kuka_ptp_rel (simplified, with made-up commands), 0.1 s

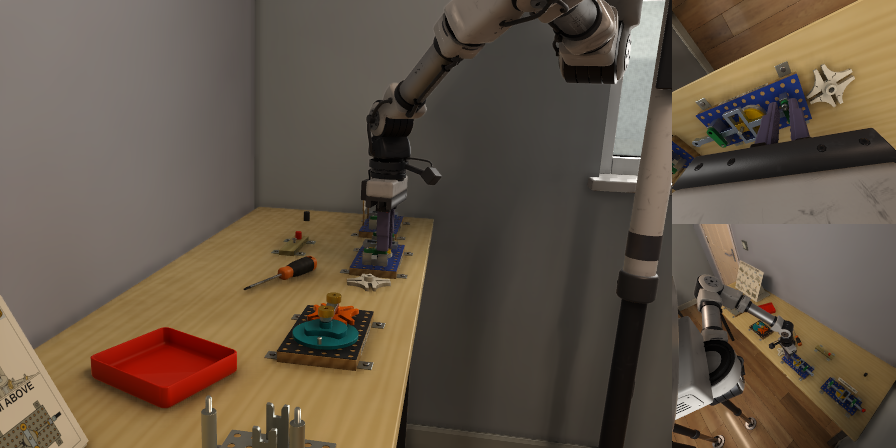R joints -87 108 123 128 96 54 135, 537 205 58, 0 1 -100, -14 99 1, 15. Torso joints 613. Base. Camera 108 1233 350, 45 -87 -23, -89 -46 3

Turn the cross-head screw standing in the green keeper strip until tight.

PTP_REL {A1 -0.32, A2 -0.58, A3 -0.36, A4 -0.06, A5 0.17, A6 0.64, A7 -11.59}
